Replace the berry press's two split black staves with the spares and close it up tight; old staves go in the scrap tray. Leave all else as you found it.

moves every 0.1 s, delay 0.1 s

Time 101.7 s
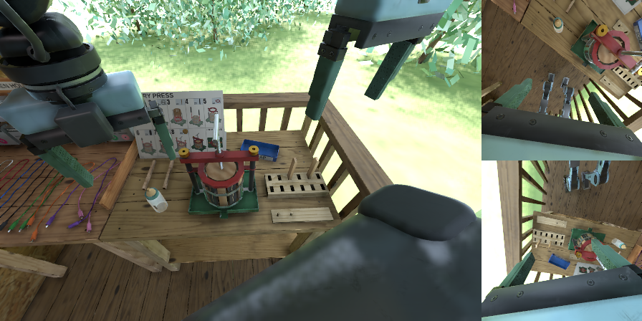C548 R538531307501600500411501455110e611484285 L457551293500600501589500545110e398510245 E473548

hold
B502501495
B508505483
B516510467
B524515452
B531518441
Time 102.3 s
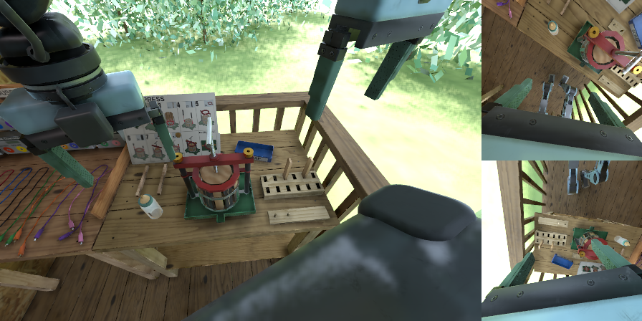C548 R538531307500600501411501455110e610484287 L457551293500600501589500545110e398510243 E473548

B534520433
B535520430
B534520432
B531518438
B526515448
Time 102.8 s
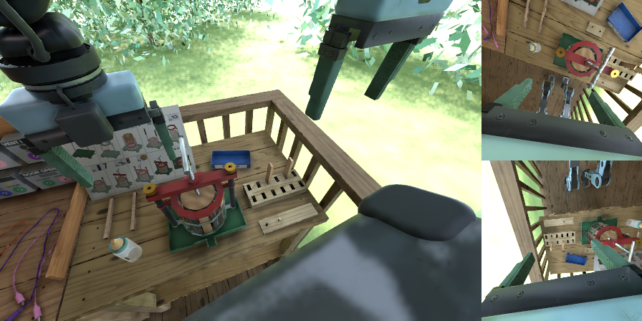C548 R538531307500600500411501455110e611484286 L458551293500600500589500545110e398510242 E473548

B520512461
B511507478
hold
hold
hold
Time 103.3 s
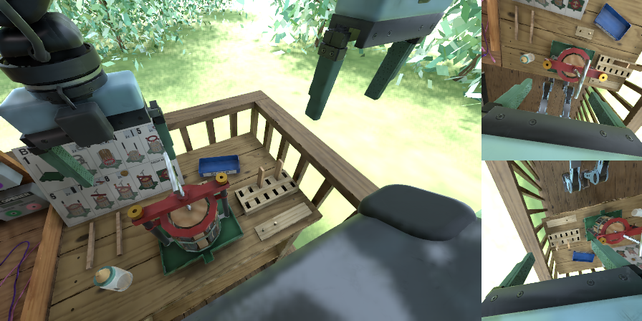C548 R538531307501600500411501455110e611484285 L458551293500600500589500545110e398510245 E474548

hold
hold
hold
hold
E501500
